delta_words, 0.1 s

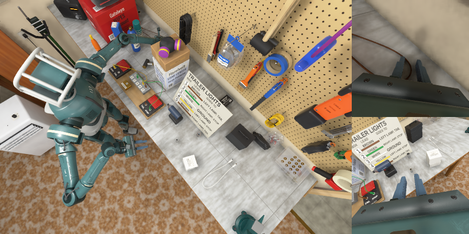R -177 999 171, 79 57 22, 26 2 -97, 22. L -108 1259 1198, 20 61 77, 97 0 -25, 30. Base. Camera 1274, 0 95 32, 100 0 0

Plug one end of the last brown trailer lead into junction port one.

R right 1 away 2 tipaway 0 L down 5 tipleft 1 close 1 B500500500
